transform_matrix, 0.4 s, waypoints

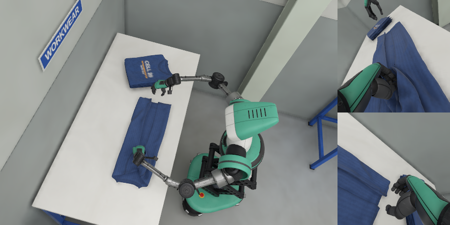R 638 -264 963, 0 0 -100, 100 -1 0, 41, tips 15 19 124, 21 75 125, 4 74 125, -12 75 122, -28 77 109. L 628 183 847, 0 1 -100, -26 97 1, 0, tips 16 -48 120, 21 -59 125, 4 -56 124, -13 -54 121, -27 -56 109. Base. Camera 477 905 2623, 3 -53 -85, -96 -24 12
right matrix: 0.006 1.000 -0.004 0.638 1.000 -0.006 0.001 -0.264 0.001 -0.004 -1.000 0.963; gripper: 0.041; thumb: 0.015 0.019 0.124; index: 0.021 0.075 0.125; middle: 0.004 0.074 0.125; ring: -0.012 0.075 0.122; little: -0.028 0.077 0.109
left matrix: -0.966 -0.257 0.000 0.628 -0.257 0.966 0.006 0.183 -0.001 0.006 -1.000 0.847; gripper: 0.000; thumb: 0.016 -0.048 0.120; index: 0.021 -0.059 0.125; middle: 0.004 -0.056 0.124; ring: -0.013 -0.054 0.121; little: -0.027 -0.056 0.109
base: 0.000 0.000 0.000

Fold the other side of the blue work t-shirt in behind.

right matrix: 0.006 1.000 -0.004 0.638 1.000 -0.006 0.001 -0.264 0.001 -0.004 -1.000 0.964; middle: 0.004 0.075 0.125; ring: -0.013 0.075 0.122
left matrix: -0.966 -0.257 0.000 0.634 -0.257 0.966 0.006 0.187 -0.002 0.006 -1.000 0.866; thumb: 0.018 -0.066 0.111; index: 0.020 -0.041 0.119; middle: 0.004 -0.048 0.121; ring: -0.013 -0.052 0.121; little: -0.027 -0.055 0.109
